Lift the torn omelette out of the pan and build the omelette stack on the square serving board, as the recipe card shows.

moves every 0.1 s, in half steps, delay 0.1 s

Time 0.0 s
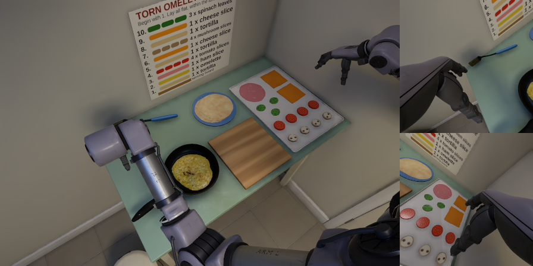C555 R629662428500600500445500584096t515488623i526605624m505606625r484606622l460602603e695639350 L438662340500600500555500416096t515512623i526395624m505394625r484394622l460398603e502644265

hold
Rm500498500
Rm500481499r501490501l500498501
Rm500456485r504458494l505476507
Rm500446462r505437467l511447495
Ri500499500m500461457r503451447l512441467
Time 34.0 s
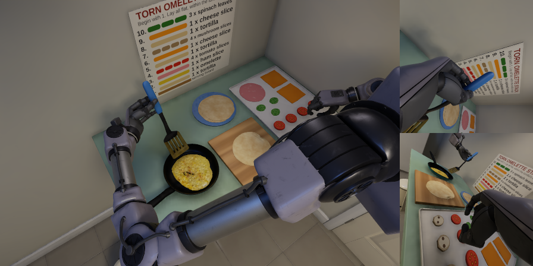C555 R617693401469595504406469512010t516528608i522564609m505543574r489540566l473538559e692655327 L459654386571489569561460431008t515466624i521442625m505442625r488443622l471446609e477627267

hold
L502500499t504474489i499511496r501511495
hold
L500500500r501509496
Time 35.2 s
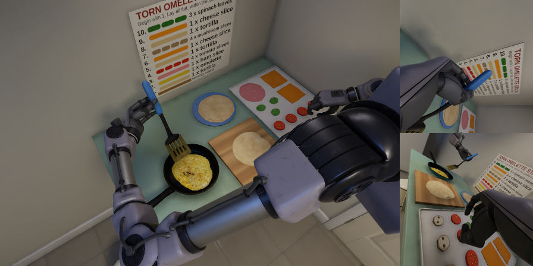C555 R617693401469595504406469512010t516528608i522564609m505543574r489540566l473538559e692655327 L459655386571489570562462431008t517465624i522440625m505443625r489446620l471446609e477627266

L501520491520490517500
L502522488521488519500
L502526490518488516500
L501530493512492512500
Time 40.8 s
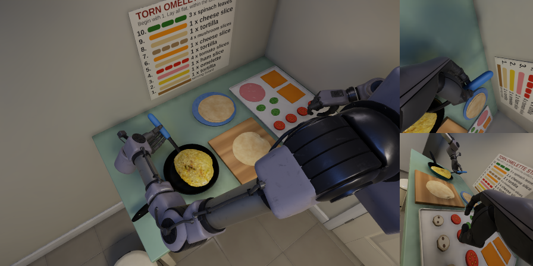C555 R617693401469595504406469512010t516528608i522564609m505543574r489540566l473538559e692655327 L459695387562502579539412472008t516464624i522440625m505441625r488443622l470446609e491646281

L502506499509498505500
L500506500512496508500
L496502502513496510500
L488490512514498512500
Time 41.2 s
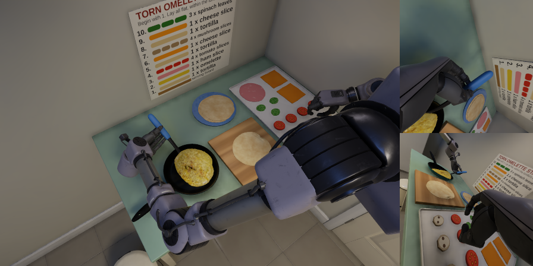C555 R617693401469595504406469512010t516528608i522564609m505543574r489540566l473538559e692655327 L459696387560500580545417466008t516464624i522440625m505442625r488444621l471446609e492647280

L482480519516500513500
L484474520517500514500
L488472514515500515500i499510496r500506497
L491472508516500517500
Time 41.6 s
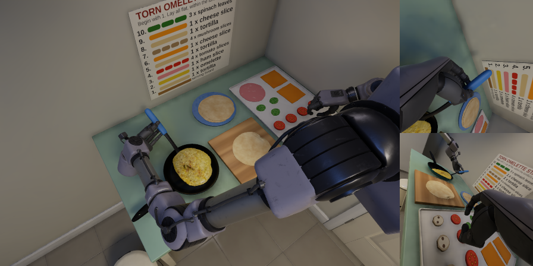C555 R617693401469595504406469512010t516528608i522564609m505543574r489540566l473538559e692655327 L456692390560497580552426457008t517464624i522439625m505442625r489445621l471446609e491647282

L491472508518500516500r500505498
L492474508516500513500
L492478508514500512500
L495488504
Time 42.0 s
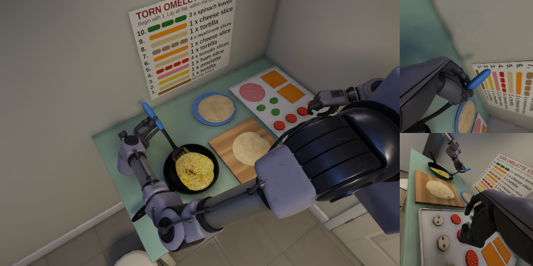C555 R617693401469595504406469512010t516528608i522564609m505543574r489540566l473538559e692655327 L454686392561494579560438449008t518464624i522438625m505442625r489446620l471446609e490645282

L498496501
hold
hold
L507508506497502497500
L513518510492504491500
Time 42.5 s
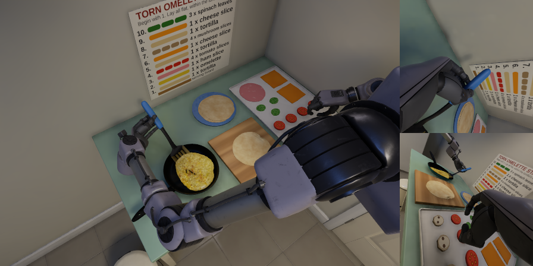C555 R617693401469595504406469512010t516528608i522564609m505543574r489540566l473538559e692655327 L454686393562494579560439449008t518464623i522438625m505442625r489446620l471446609e489645282

L516526506490504487500
L513532499487502486500
L509534496486502487500
L508534494486502487500
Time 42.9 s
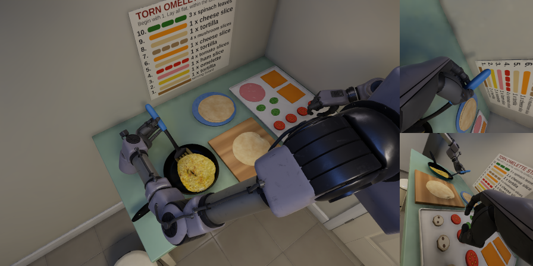C555 R617693401469595504406469512010t516528608i522564609m505543574r489540566l473538559e692655327 L457691393563495578553430453008t518464623i522438625m505442625r489446620l471446609e491647285

L508534492486500487500
L510536487484500487500
L513534486486500487500
L515530485486500487500
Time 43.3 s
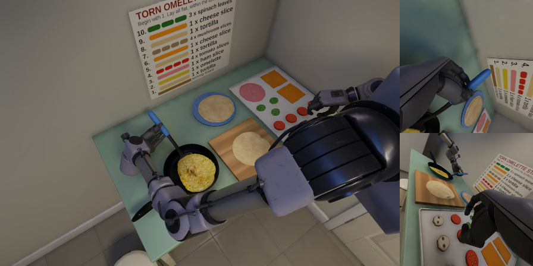C555 R617693401469595504406469512010t516528608i522564609m505543574r489540566l473538559e692655327 L459700391562497578544419461008t518464623i522439625m505442625r489446621l471446609e493648288

L522526475486500488500
L529518470489500489500
L519506479492500492500
L504490494494502496500
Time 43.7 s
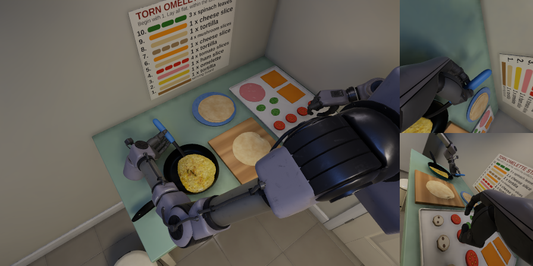C555 R617693401469595504406469512010t516528608i522564609m505543574r489540566l473538559e692655327 L464704386562499578539413468008t517464623i522439625m505442625r489445621l471446609e494649284

L493474505496504500500
L491464508496504500500
L491466510
L490472513500502500500
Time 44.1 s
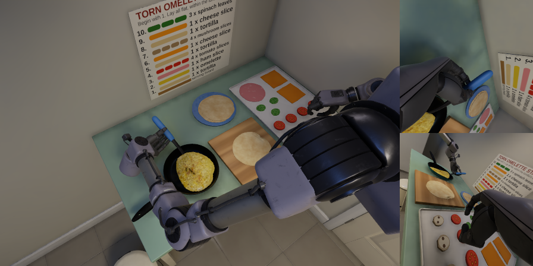C555 R617693401469595504406469512010t516528608i522564609m505543574r489540566l473538559e692655327 L462698387564501577538412470008t516464623i522439625m505441625r488443622l470446609e493648282

L491484510
L494494507
L497500503
hold
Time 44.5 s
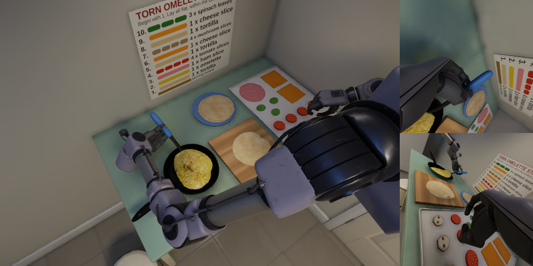C555 R617693401469595504406469512010t516528608i522564609m505543574r489540566l473538559e692655327 L461695389564501576538413469008t516464623i522439625m505441626r488443622l470446609e492647284

hold
hold
hold
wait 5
L501492502493500499500
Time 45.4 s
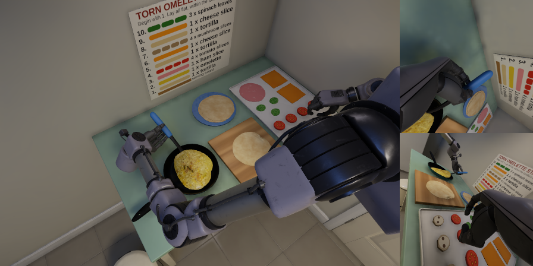C555 R617693401469595504406469512010t516528608i522564609m505543574r489540566l473538559e692655327 L461696389564501577538413469008t516464623i522439625m505441626r488443622l470446609e492647284

L502484504488498498500
L508478508487498501500
L517476510489498500500
L533482516493498499500
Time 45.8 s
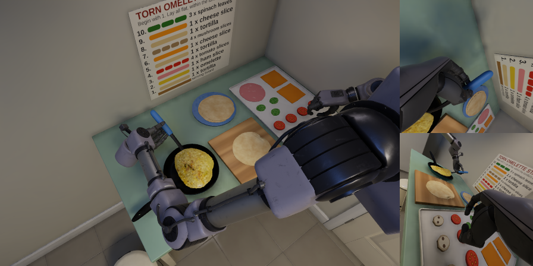C555 R617693401469595504406469512010t516528608i522564609m505543574r489540566l473538559e692655327 L462692390564507577538411476008t516464623i522439625m505441626r488443622l470446609e492647283

L549492518497496497500
L566500522500496496500i499509497
L576502524502494495500
L585504527501494493500
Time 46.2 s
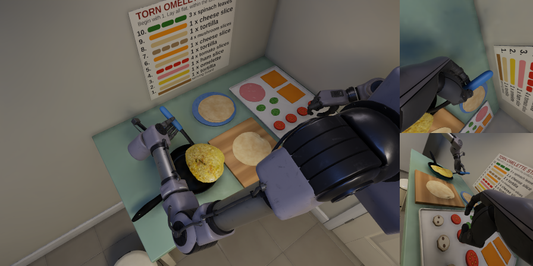C555 R617693401469595504406469512010t516528608i522564609m505543574r489540566l473538559e692655327 L473691394562507579538410478008t516464623i522439625m505441626r488443622l470446609e497651281

L593504530501494493500
L593504530502492495500
L593504530502492495500
L590504527499494494500
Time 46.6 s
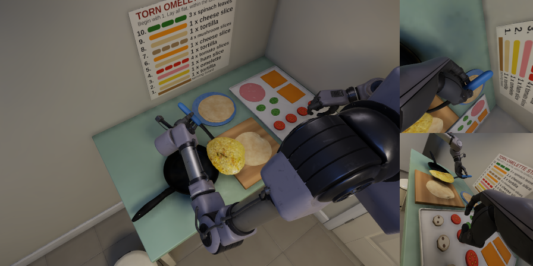C555 R617693401469595504406469512010t516528608i522564609m505543574r489540566l473538559e692655327 L493692400557503582536409479008t516464623i522439625m505441626r488443622l470446609e513660282

L581502526500494496500
L570502522500494496500
L558506519500496496500
L540506513502498499500
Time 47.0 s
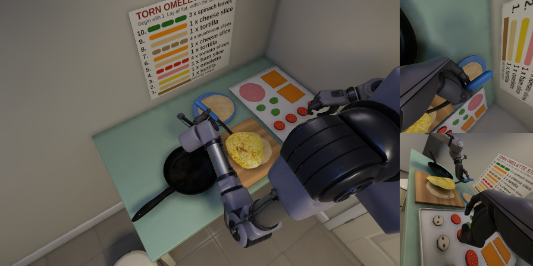C555 R617693401469595504406469512010t516528608i522564609m505543574r489540566l473538559e692655327 L509692405554501584534408480008t516464623i522439625m505441626r488442622l470446609e532665287

L529510507502498506500
L518518501504498509500
L510526498505500511500
L503524497506500508500
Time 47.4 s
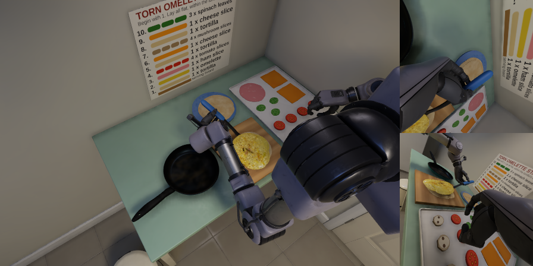C555 R617693401469595504406469512010t516528608i522564609m505543574r489540566l473538559e692655327 L515695407552501585539411477008t516464623i522439625m505441626r488443622l470446609e541666289

L502520495506498504500
L501512497503498503500
hold
Lr500506498
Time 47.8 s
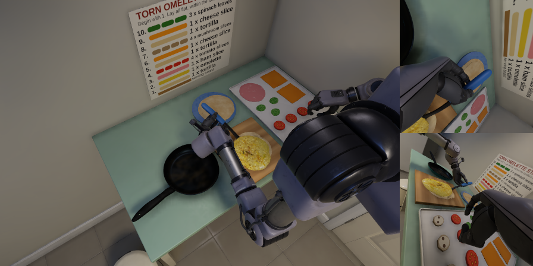C555 R617693401469595504406469512010t516528608i522564609m505543574r489540566l473538559e692655327 L515699406552501585543413475008t517463623i522439625m505441625r488444621l471446609e543666287

hold
hold
L499498494
L501500487
L502502484502500499500
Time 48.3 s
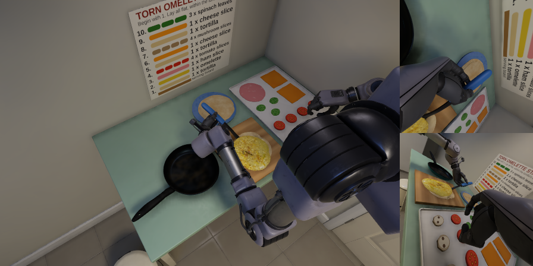C555 R617693401469595504406469512010t516528608i522564609m505543574r489540566l473538559e692655327 L515699406552500585542413475008t517463623i522439625m505441625r488444622l471446609e543666287

L502500484
L499500483
L498500486
L501502491
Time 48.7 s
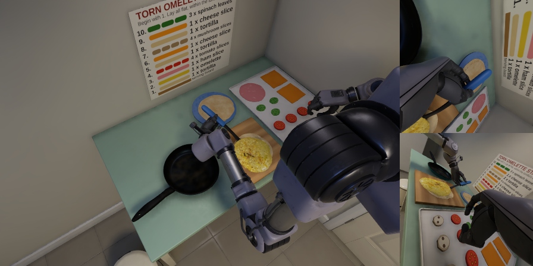C555 R617693401469595504406469512010t516528608i522564609m505543574r489540566l473538559e692655327 L515699402552500586542413474008t517463623i522439625m505441625r488444622l471446609e543666283

hold
hold
hold
L497498503493500499500
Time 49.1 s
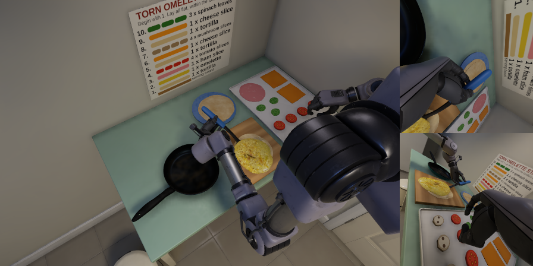C555 R617693401469595504406469512010t516528608i522564609m505543574r489540566l473538559e692655327 L515699401552500586542413474008t517463623i522439625m505441625r488444622l471446609e543666282

L495494509484500498500
L495488519480502498500
L496484526481502495500
L495482530
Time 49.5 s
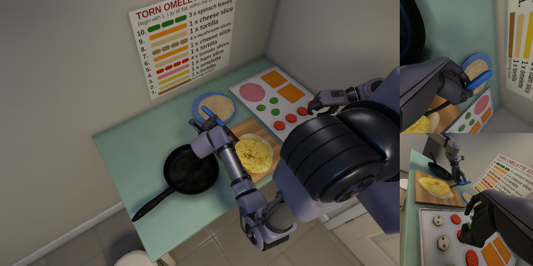C555 R617693401469595504406469512010t516528608i522564609m505543574r489540566l473538559e692655327 L515698403552507585541411482008t516463623i522439625m505441626r488443622l470446609e543666286

L495486530499500498500
L497494523506500499500
L498502516509500501500
L500510504510500502500
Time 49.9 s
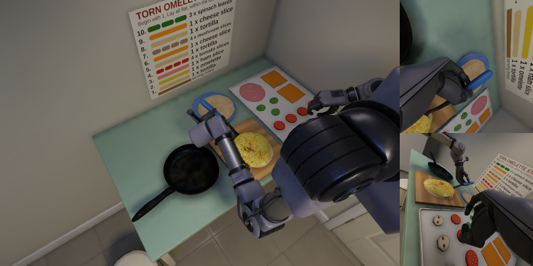C555 R617693401469595504406469512010t516528608i522564609m505543574r489540566l473538559e692655327 L514696409553508585540410484008t516463623i522439625m505441626r488442622l470446609e542666293

L501516497512498503500
L501514493512498503500
L501510493512498502500
hold
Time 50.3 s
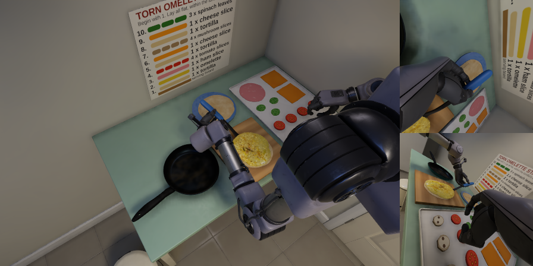C555 R617693401469595504406469512010t516528608i522564609m505543574r489540566l473538559e692655327 L514698409552502585543413476008t516463623i522439625m505441626r488443622l470446609e542666291

hold
hold
L502490499504500505500
L504480498506500508500
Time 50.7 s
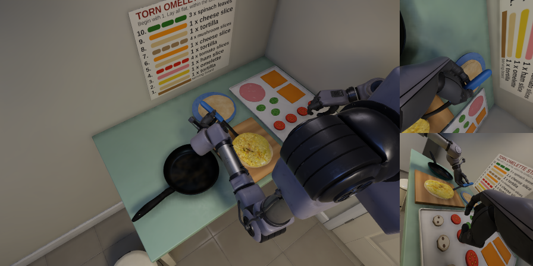C555 R617693401469595504406469512010t516528608i522564609m505543574r489540566l473538559e692655327 L514699409552500586543413474008t517463623i522438625m505441626r488444622l471446609e542666290

L496476506506500508500
L483478516508500508500
L472484521508500508500
L474490520504500505500
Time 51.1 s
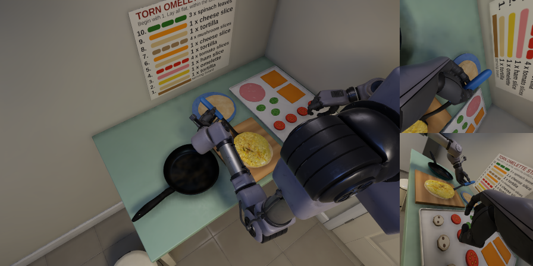C555 R617693401469595504406469512010t516528608i522564609m505543574r489540566l473538559e692655327 L513694410552499586548418470008t517463623i522438625m505441625r488444622l471446609e542666290

L484494513
hold
hold
hold
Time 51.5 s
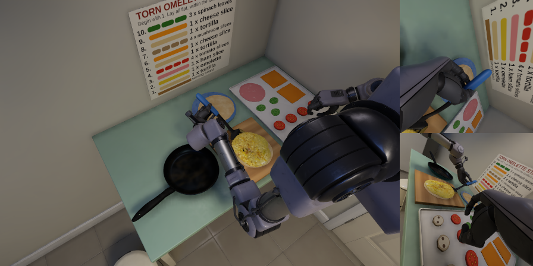C555 R617693401469595504406469512010t516528608i522564609m505543574r489540566l473538559e692655327 L509693413552498586550419468008t517463623i522438625m505441625r488444622l471446609e539666292

L482500514
L462500529503500501500
L449498539
L447500540
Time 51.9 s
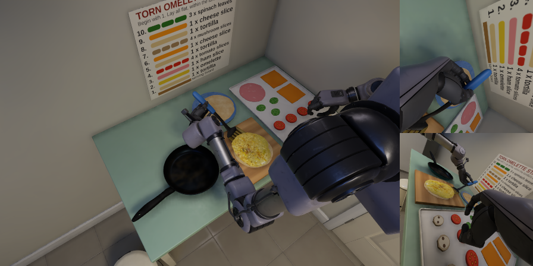C555 R617693401469595504406469512010t516528608i522564609m505543574r489540566l473538559e692655327 L504693417552498585550420467008t517463623i522438625m505441625r488444622l471446609e536666295

L448498542501498502500
L446490542
L450468541504498505500
L454442535509500511500
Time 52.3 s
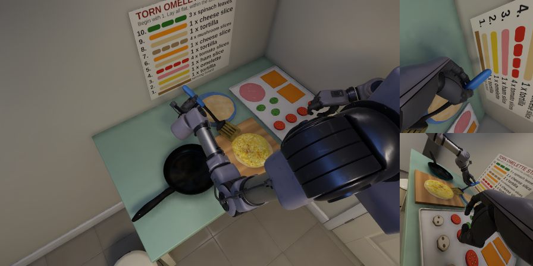C555 R617693401469595504406469512010t516528608i522564609m505543574r489540566l473538559e692655327 L493691426551497586551421467008t517463623i522438625m505441625r488444622l471446609e526663305

L465424519510502519500
L471418504510506524500
L471438488508510529500
L467460479505514533500
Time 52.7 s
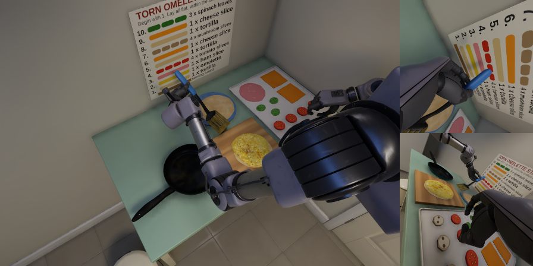C555 R617693401469595504406469512010t516528608i522564609m505543574r489540566l473538559e692655327 L485676429554498584561432459008t517463623i522438625m505441625r488444622l471446609e520660308

L467474473503516533500
L469476472503518533500
L469476474503518533500
L469476474505516533500
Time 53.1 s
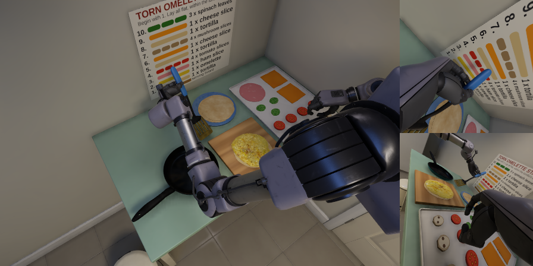C555 R617693401469595504406469512010t516528608i522564609m505543574r489540566l473538559e692655327 L479670423563511577570450450008t517463623i522438625m505441625r488444622l471446609e511658303

L469476474505516533500
L469476474503516533500
L470474476503516533500
L469474474504518535500
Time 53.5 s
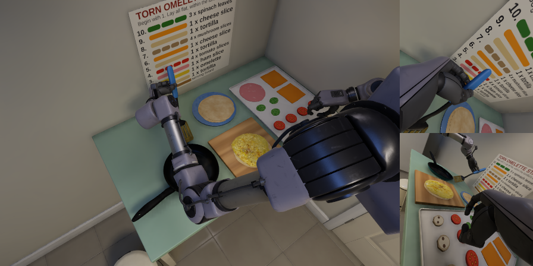C555 R617693401469595504406469512010t516528608i522564609m505543574r489540566l473538559e692655327 L472666417567525570574470440008t517463623i522438625m505441625r488444622l471446609e502654299

L469476472504518535500
L469476474503516533500
L470476476505516533500
L472476475505516533500
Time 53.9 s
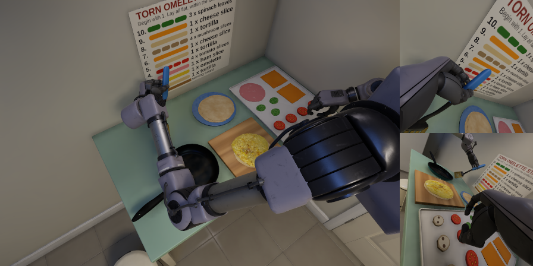C555 R617693401469595504406469512010t516528608i522564609m505543574r489540566l473538559e692655327 L466661411567541562571490430008t517463623i522438625m505441625r488444622l471446609e494649294

L471474473503516533500
L472476475503516533500
L474484480501516534500
L479496487501516534500
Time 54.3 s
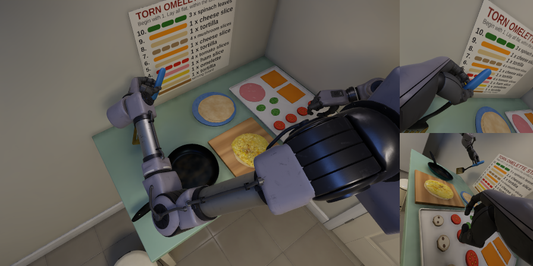C555 R617693401469595504406469512010t516528608i522564609m505543574r489540566l473538559e692655327 L460657406562555556562509422008t517463623i522438625m505441625r488444622l471446609e486642289

L486510497499514533500
L491524504495512535500
L497536514493512535500
L502546521493510535500
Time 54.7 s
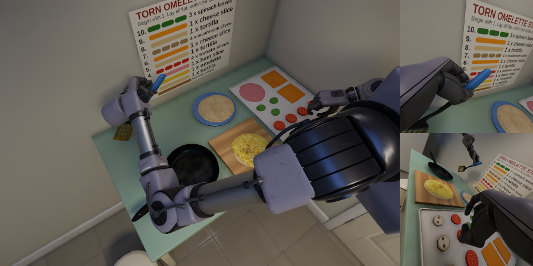C555 R617693401469595504406469512010t516528608i522564609m505543574r489540566l473538559e692655327 L456660405551571549550522416008t517463623i522438625m505441625r488444622l471446609e485641290

L503552523493510535500
L503556523493510535500
L503564523493510535500
L505574522493510535500
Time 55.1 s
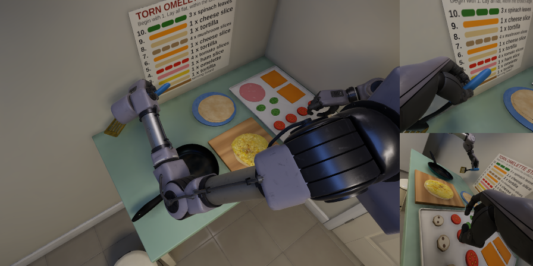C555 R617693401469595504406469512010t516528608i522564609m505543574r489540566l473538559e692655327 L456674410532585541534530411008t517463623i522438625m505441625r488444622l471446609e493648301

L505584522493510535500
L505592522493508535500
L505586522494508533500
L503580518495508528500
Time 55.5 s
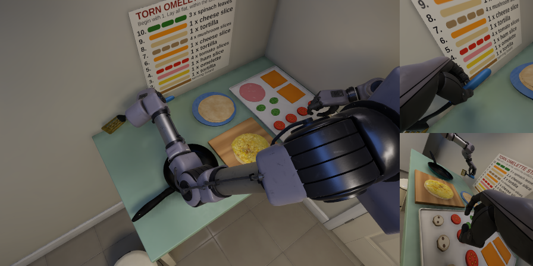C555 R617693401469595504406469512010t516528608i522564609m505543574r489540566l473538559e692655327 L456691414515592536521533408008t517463623i522438625m505441625r488445622l471446609e500651308

L502568514495506524500
L502558510497504519500
L501554508498502516500
L501552508497502514500
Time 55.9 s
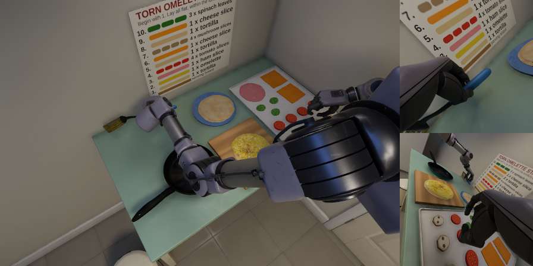C555 R617693401469595504406469512010t516528608i522564609m505543574r489540566l473538559e692655327 L457706417501594533512533406008t517463623i522438625m505441625r488445622l471446609e506652315

L501546508497504512500
L501540506498502510500
L499530503499500507500
L500522500
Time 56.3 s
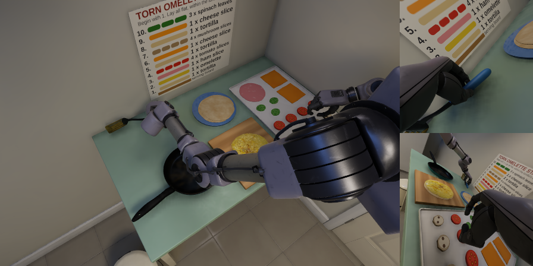C555 R617693401469595504406469512010t516528608i522564609m505543574r489540566l473538559e692655327 L456715418494595531508532406008t517463623i522438625m505441625r488445622l471446609e507651321

L500510500
hold
hold
L500500500t501482493i499508498m500506498r500504498
Lt500494498i500503499m500502499r500501500
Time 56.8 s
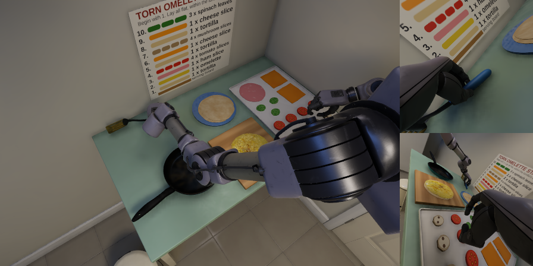C555 R617693401469595504406469512010t516528608i522564609m505543574r489540566l473538559e692655327 L456717418493595531507532405008t517463623i522438625m505441625r488445622l471446609e508650322

Lt500501500i500500499m500499500r500499500
Li500499500l500499500
Lm500499500r500499500l500498500
Lt499500500i500499500m500499500r500499500
